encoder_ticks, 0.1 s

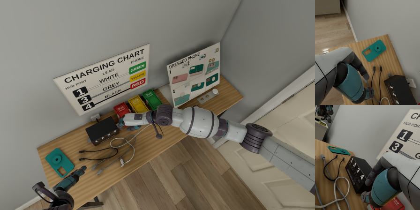R joints 60 19 -57 77 58 -33 -9, 821 123 74, 25 33 -91, 60 69 41, 9, tips 21 37 153, 23 79 155, 9 54 93. L joints 37 59 -23 104 58 -72 123, 717 392 178, 45 -69 -57, -23 -70 67, 12, tips 21 -36 153, 23 -81 155, 9 -54 93. Torso joints 549. Base. Camera 481 244 926, 36 -36 -86, -58 -81 9
2731,2260,1396,2920,2705,1667,1948,9,21,37,153,23,79,155,9,54,93,2473,2714,1790,3236,2714,1227,3446,12,21,-36,153,23,-81,155,9,-54,93,549,0,0,2048

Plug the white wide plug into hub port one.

2733,2214,1436,2876,2752,1524,1888,9,21,37,153,23,79,155,9,54,93,2471,2714,1790,3235,2714,1228,3446,12,21,-36,153,23,-81,155,9,-54,93,549,0,0,2048
